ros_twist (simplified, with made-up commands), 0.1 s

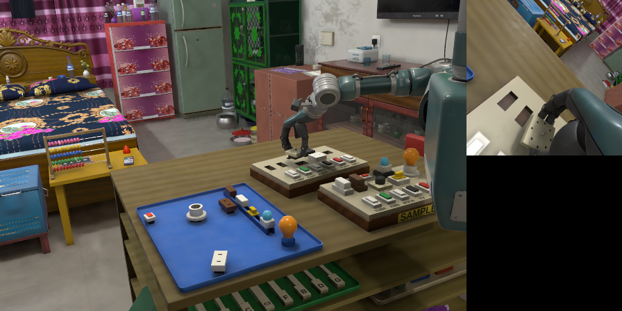R 432 -498 96, 1 -1 -100, 84 -54 1, 42, tips 14 18 124, 23 74 125, 6 74 125, -10 43 56, -22 41 51. Base. Camera 189 749 528, 32 -89 -33, -95 -32 -6

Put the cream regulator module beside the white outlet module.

twist: {linear: {x: -0.030, y: -0.057, z: -0.059}, angular: {x: 0.04, y: 0.05, z: -0.60}}
gripper: {position: 0.027}
thumb: {thumb_x: 0.000, thumb_y: 0.000, thumb_z: 0.000}
index: {index_x: 0.000, index_y: 0.000, index_z: 0.000}
middle: {middle_x: 0.000, middle_y: 0.000, middle_z: 0.000}
ring: {ring_x: 0.000, ring_y: 0.000, ring_z: 0.000}
little: {little_x: 0.000, little_y: 0.000, little_z: 0.000}
cmd_vel: {linear: {x: 0.000, y: 0.000}, angular: {z: 0.00}}
